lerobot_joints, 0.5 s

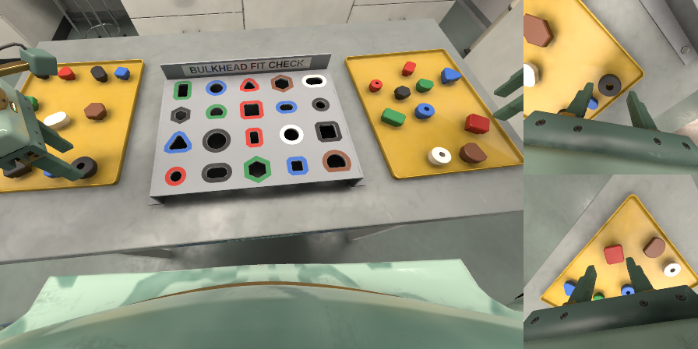R joints 107 84 -82 109 -129 123 101, 446 -452 73, 1 0 -100, -88 47 -1, 50. L joints 107 80 -84 138 137 -118 41, 367 318 53, -1 0 -100, -83 -55 1, 56. Torso joints 199. Base. Head -2 66. Camera 190 -2 358, 41 -2 -91, -4 -100 0
{"right_j1.pos": 107.0, "right_j2.pos": 83.6, "right_j3.pos": -81.9, "right_j4.pos": 109.0, "right_j5.pos": -129.4, "right_j6.pos": 123.2, "right_j7.pos": 101.0, "right_grip.pos": 45, "left_j1.pos": 107.1, "left_j2.pos": 80.4, "left_j3.pos": -83.8, "left_j4.pos": 138.1, "left_j5.pos": 136.6, "left_j6.pos": -117.8, "left_j7.pos": 41.2, "left_grip.pos": 51, "t1.pos": 199.1, "forward.pos": 0.0, "left.pos": 0.0, "turn_left.pos": 0.0, "pan.pos": -2.2, "tilt.pos": 65.8}

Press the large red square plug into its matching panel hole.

{"right_j1.pos": 106.9, "right_j2.pos": 83.6, "right_j3.pos": -81.9, "right_j4.pos": 108.8, "right_j5.pos": -129.4, "right_j6.pos": 123.1, "right_j7.pos": 100.9, "right_grip.pos": 45, "left_j1.pos": 102.8, "left_j2.pos": 80.6, "left_j3.pos": -85.1, "left_j4.pos": 138.2, "left_j5.pos": 129.5, "left_j6.pos": -113.2, "left_j7.pos": 38.5, "left_grip.pos": 51, "t1.pos": 199.1, "forward.pos": 0.0, "left.pos": 0.0, "turn_left.pos": 0.0, "pan.pos": -2.2, "tilt.pos": 65.8}
